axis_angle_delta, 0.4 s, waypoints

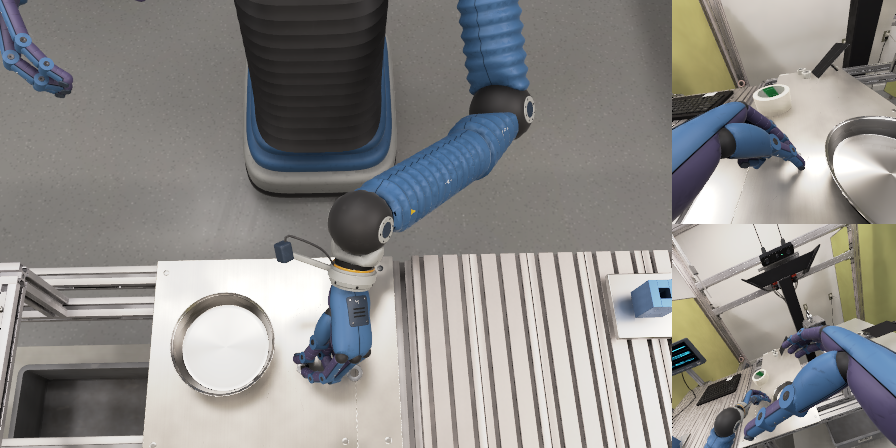R 607 -213 398, 48 79 -39, 87 -49 8, 116, tips 15 -27 139, 23 111 142, 6 111 142, -11 111 137. L 902 -9 17, 32 -49 -81, -92 -37 -14, 3, tips 17 -24 145, 16 -47 141, 6 -36 77, -9 -32 67. Camera 1075 34 995, -37 0 -93, 2 100 0

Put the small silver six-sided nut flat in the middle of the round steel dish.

right position: 0.0 0.0 0.0; rotation: -0.65 -0.74 0.16 0.1
left position: -0.3 -1.0 4.8; rotation: 0.43 -0.65 0.62 0.1; gripper: 0.0; thumb: -0.1 -0.7 0.0; index: 0.0 0.7 -0.3; middle: 0.0 0.0 -0.4; ring: 0.0 -0.2 -0.5
